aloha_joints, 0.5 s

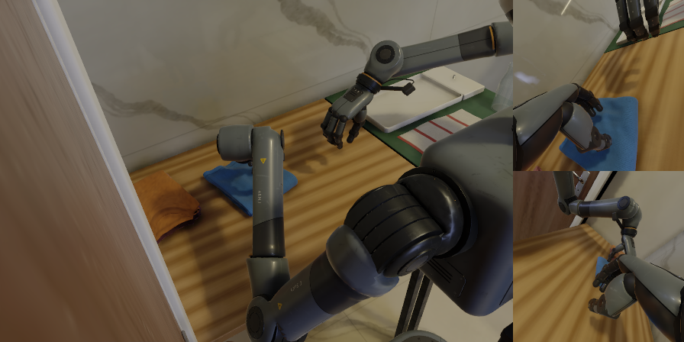R joints 72 66 -82 101 -49 45 114, 482 -27 115, 0 15 -99, -3 99 15, 23, tips 17 27 124, 25 66 125, 6 66 125, -14 67 121. L joints 12 31 -9 123 44 -83 -4, 539 190 74, 5 -4 -100, -79 61 -7, 47, tips 17 -15 124, 26 -78 125, 6 -78 125, -15 -79 121. Torso joints 590. Base. Camera -167 512 766, 69 -30 -66, -48 -87 -10
[0.205, 0.548, -0.157, 2.153, 0.768, -1.443, -0.078, 0.49, 0.017, -0.015, 0.124, 0.026, -0.078, 0.125, 0.006, -0.078, 0.125, -0.015, -0.079, 0.121, 1.262, 1.154, -1.425, 1.758, -0.850, 0.790, 1.998, 0.24, 0.017, 0.027, 0.124, 0.025, 0.066, 0.125, 0.006, 0.066, 0.125, -0.014, 0.067, 0.121, 0.590, 0.000, 0.000, 0.000]

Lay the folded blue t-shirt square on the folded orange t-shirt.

[0.137, 0.474, -0.229, 2.233, 0.451, -1.459, 0.215, 0.49, 0.017, -0.015, 0.124, 0.026, -0.077, 0.125, 0.006, -0.078, 0.125, -0.016, -0.079, 0.121, 1.260, 1.153, -1.426, 1.759, -0.851, 0.788, 1.997, 0.24, 0.017, 0.027, 0.124, 0.025, 0.067, 0.125, 0.006, 0.066, 0.125, -0.015, 0.067, 0.121, 0.591, 0.000, 0.000, 0.000]
